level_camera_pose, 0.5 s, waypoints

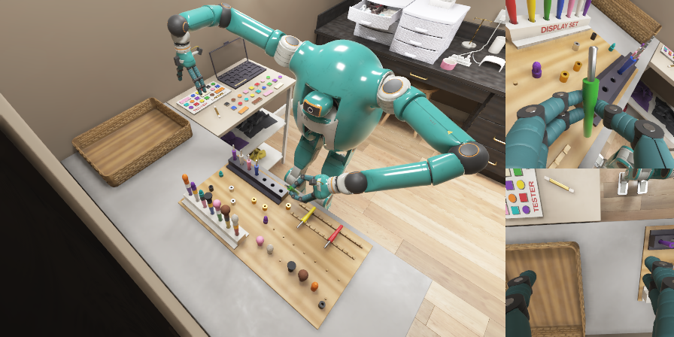R -277 642 1014, 0 100 0, 74 0 -67, 126, tips 0 -75 146, 12 74 147, -12 74 147. L 139 842 601, -77 56 30, 10 -35 93, 9, tips 0 13 145, 12 -14 147, -12 -13 146. Base. Camera 955, -2 76 64, 100 2 0
R431660504500600500574500433126t500500500i500500500m500500500 L535711400423556530510465593009t500500500i500500500m500500500 B500500500

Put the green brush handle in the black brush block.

L513708423406520527526493596000t500480490i500518492m500515494
